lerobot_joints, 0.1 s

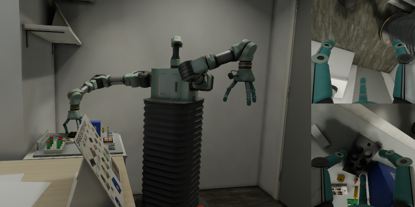R joints 64 81 -82 94 -120 86 40, 388 -541 38, 0 0 -100, -62 79 0, 86, tips 0 -51 147, 44 26 147, -45 25 146. L joints 99 1 65 106 17 143 101, 330 500 334, 0 0 -100, 0 -100 0, 142, tips 0 82 147, 71 -41 147, -71 -41 147. Torso joints 321. Base. Camera 1593 737 470, -86 -48 -13, -49 87 3
{"right_j1.pos": 64.3, "right_j2.pos": 80.9, "right_j3.pos": -82.2, "right_j4.pos": 93.8, "right_j5.pos": -120.4, "right_j6.pos": 86.1, "right_j7.pos": 40.3, "right_grip.pos": 61, "right_thumb_x.pos": 0.0, "right_thumb_y.pos": -51.1, "right_thumb_z.pos": 146.6, "right_index_x.pos": 44.0, "right_index_y.pos": 25.5, "right_index_z.pos": 146.8, "right_middle_x.pos": -44.5, "right_middle_y.pos": 25.4, "right_middle_z.pos": 146.5, "left_j1.pos": 99.1, "left_j2.pos": 1.4, "left_j3.pos": 65.2, "left_j4.pos": 106.2, "left_j5.pos": 17.1, "left_j6.pos": 143.4, "left_j7.pos": 100.9, "left_grip.pos": 100, "left_thumb_x.pos": 0.0, "left_thumb_y.pos": 82.0, "left_thumb_z.pos": 146.6, "left_index_x.pos": 71.1, "left_index_y.pos": -41.0, "left_index_z.pos": 146.5, "left_middle_x.pos": -71.1, "left_middle_y.pos": -41.0, "left_middle_z.pos": 146.5, "t1.pos": 321.4, "forward.pos": 0.0, "left.pos": 0.0, "turn_left.pos": 0.0}

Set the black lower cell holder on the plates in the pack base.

{"right_j1.pos": 67.2, "right_j2.pos": 80.5, "right_j3.pos": -87.4, "right_j4.pos": 93.3, "right_j5.pos": -119.0, "right_j6.pos": 83.1, "right_j7.pos": 41.6, "right_grip.pos": 46, "right_thumb_x.pos": 0.0, "right_thumb_y.pos": -43.2, "right_thumb_z.pos": 143.6, "right_index_x.pos": 35.9, "right_index_y.pos": 20.9, "right_index_z.pos": 143.8, "right_middle_x.pos": -35.8, "right_middle_y.pos": 20.8, "right_middle_z.pos": 143.5, "left_j1.pos": 99.1, "left_j2.pos": 1.4, "left_j3.pos": 65.2, "left_j4.pos": 106.2, "left_j5.pos": 17.1, "left_j6.pos": 143.4, "left_j7.pos": 100.9, "left_grip.pos": 100, "left_thumb_x.pos": 0.0, "left_thumb_y.pos": 82.0, "left_thumb_z.pos": 146.6, "left_index_x.pos": 71.1, "left_index_y.pos": -41.0, "left_index_z.pos": 146.5, "left_middle_x.pos": -71.1, "left_middle_y.pos": -41.0, "left_middle_z.pos": 146.5, "t1.pos": 321.0, "forward.pos": 0.0, "left.pos": 0.0, "turn_left.pos": 0.0}
